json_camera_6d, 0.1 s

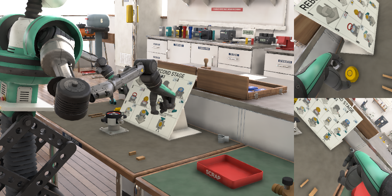R 47 63 1429, -1 98 21, 65 -15 75, 5, tips 17 32 106, 18 62 108, 7 43 74, -10 40 66, -21 39 59. L -150 10 2055, -1 97 23, -99 -5 16, 60, tips 15 -9 124, 23 -84 126, 6 -85 125, -10 -40 66, -21 -39 59. Base. Camera 545, 1 -97 -23
{"right": {"position": [0.047, 0.063, 1.429], "rotation": [-0.764, -0.146, 0.628, 0.645, -0.153, 0.749], "gripper": 0.005, "thumb": [0.017, 0.032, 0.106], "index": [0.018, 0.062, 0.108], "middle": [0.007, 0.043, 0.074], "ring": [-0.010, 0.040, 0.066], "little": [-0.021, 0.039, 0.059]}, "left": {"position": [-0.150, 0.010, 2.055], "rotation": [-0.170, 0.228, -0.959, -0.985, -0.047, 0.163], "gripper": 0.060, "thumb": [0.015, -0.009, 0.124], "index": [0.023, -0.084, 0.126], "middle": [0.006, -0.085, 0.125], "ring": [-0.010, -0.040, 0.066], "little": [-0.021, -0.039, 0.059]}, "base": [0.000, 0.000, 0.000]}

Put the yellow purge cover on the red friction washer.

{"right": {"position": [0.047, 0.063, 1.429], "rotation": [-0.764, -0.146, 0.628, 0.645, -0.153, 0.749], "gripper": 0.005, "thumb": [0.018, 0.032, 0.106], "index": [0.018, 0.061, 0.108], "middle": [0.007, 0.043, 0.074], "ring": [-0.010, 0.040, 0.066], "little": [-0.021, 0.039, 0.059]}, "left": {"position": [-0.151, 0.016, 2.055], "rotation": [-0.169, 0.228, -0.959, -0.986, -0.048, 0.163], "gripper": 0.060, "thumb": [0.015, -0.009, 0.124], "index": [0.023, -0.084, 0.126], "middle": [0.006, -0.084, 0.125], "ring": [-0.010, -0.040, 0.066], "little": [-0.021, -0.039, 0.059]}, "base": [0.000, 0.000, 0.000]}
